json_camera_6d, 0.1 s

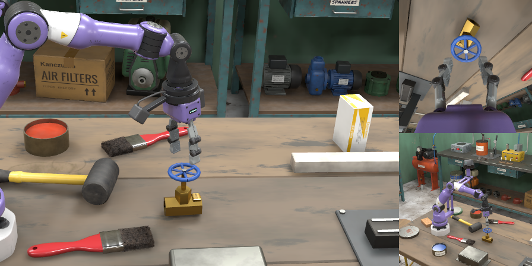R -28 34 1194, 5 86 51, -65 -36 67, 45. Camera 748, 5 -88 -48
{"arm": {"position": [-0.028, 0.034, 1.194], "rotation": [-0.756, 0.361, -0.546, -0.653, -0.358, 0.667], "gripper": 0.045}}

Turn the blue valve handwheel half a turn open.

{"arm": {"position": [-0.026, 0.018, 1.185], "rotation": [-0.741, 0.469, -0.480, -0.647, -0.309, 0.697], "gripper": 0.082}}
